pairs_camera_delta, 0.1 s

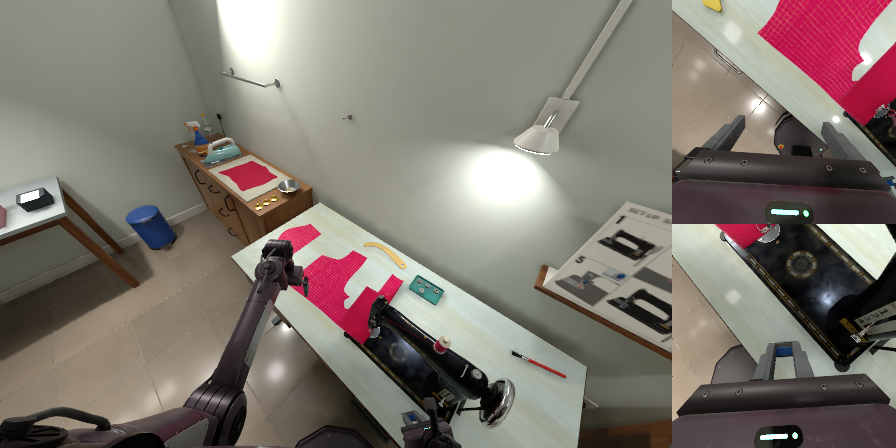R 212 545 629, -9 31 95, 98 -12 13, 23. L -161 230 772, 0 73 68, 99 7 -8, 110. Base. Camera 1660, 0 -73 -68

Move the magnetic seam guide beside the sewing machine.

R: position x=-33 y=-28 z=+36 rotation rx=-0.1 ry=-2.2 rz=-2.0 grip=-23 | L: position x=+0 y=+0 z=+0 | base forward=+0 left=+0 turn_left=+0.0
